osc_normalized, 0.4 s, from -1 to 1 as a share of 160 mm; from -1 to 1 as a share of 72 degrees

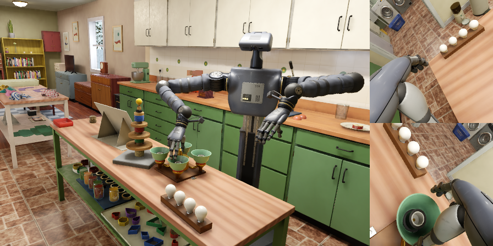R 498 -294 151, 0 0 -100, 100 -4 0, 96, tips 15 -12 123, 24 105 124, 6 107 125, -10 40 66, -22 39 60. L 573 142 317, 0 0 -100, -83 56 0, 96, tips 15 22 117, 21 -116 118, 4 -117 119, -12 -117 116, -28 -112 97. Base. Camera 1722 190 663, -91 -34 -26, -36 93 3

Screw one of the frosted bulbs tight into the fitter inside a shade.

[0.184, 0.043, 0.020, 0.000, 0.000, -0.025, -0.48, 0.000, 0.115, 0.011, -0.001, -0.105, 0.005, -0.002, -0.084, -0.004, 0.000, 0.000, 0.000, 0.000, 0.000, 0.000, 0.000, 0.000, 0.000, 0.000, 0.000, 0.000, -1.00, 0.000, 0.000, 0.000, 0.000, 0.000, 0.000, 0.000, 0.000, 0.000, 0.000, 0.000, 0.000, 0.000, 0.000, 0.000, 0.000, 0.000, 0.000]
